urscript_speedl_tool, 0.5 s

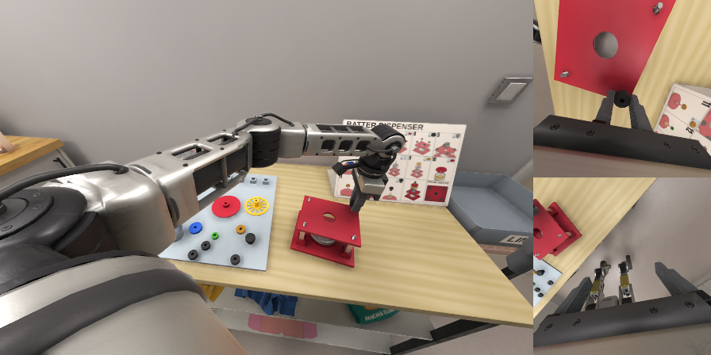R 338 202 60, 0 100 0, 78 0 -63, 110. L 267 398 367, 0 100 0, 19 0 98, 26. Base. Head 39 39. Camera 532, 0 63 78, 100 0 0

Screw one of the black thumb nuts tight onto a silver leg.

speedl(in_tool([0.000, 0.000, 0.000, 0.00, 0.00, 0.00]), a=5) # right
rq_move(0) # right
speedl(in_tool([0.002, -0.001, 0.029, 0.00, 0.00, 0.09]), a=5) # left
rq_move(219) # left
set_base([0.000, 0.000, 0.000])
set_head([0.00, 0.00])
